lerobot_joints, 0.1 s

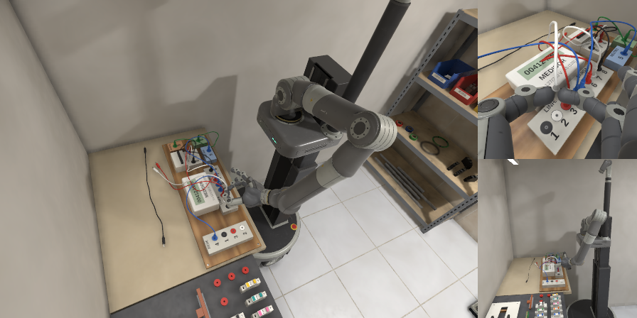R joints -90 65 -24 126 -59 50 -111, 373 128 993, 58 -69 -43, -77 -63 -2, 4, tips 0 -16 159, 30 94 177, 0 11 161, -30 93 177. Torso joints 961. Base. Camera 681 671 1952, -34 -55 -76, -90 41 11
{"j1.pos": -90.2, "j2.pos": 64.7, "j3.pos": -23.7, "j4.pos": 126.1, "j5.pos": -59.5, "j6.pos": 49.8, "j7.pos": -110.9, "grip.pos": 2, "thumb_x.pos": 0.0, "thumb_y.pos": -16.3, "thumb_z.pos": 158.7, "index_x.pos": 30.3, "index_y.pos": 93.6, "index_z.pos": 176.5, "middle_x.pos": 0.0, "middle_y.pos": 10.6, "middle_z.pos": 161.3, "ring_x.pos": -30.3, "ring_y.pos": 93.5, "ring_z.pos": 176.6, "t1.pos": 961.1, "forward.pos": 0.0, "left.pos": 0.0, "turn_left.pos": 0.0}

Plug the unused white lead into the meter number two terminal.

{"j1.pos": -90.0, "j2.pos": 69.0, "j3.pos": -22.7, "j4.pos": 123.6, "j5.pos": -57.7, "j6.pos": 48.4, "j7.pos": -110.1, "grip.pos": 0, "thumb_x.pos": 0.0, "thumb_y.pos": 1.7, "thumb_z.pos": 145.7, "index_x.pos": 30.3, "index_y.pos": 94.3, "index_z.pos": 175.9, "middle_x.pos": 0.0, "middle_y.pos": -16.4, "middle_z.pos": 141.2, "ring_x.pos": -30.3, "ring_y.pos": 94.4, "ring_z.pos": 176.5, "t1.pos": 958.3, "forward.pos": -0.2, "left.pos": 0.0, "turn_left.pos": 0.0}
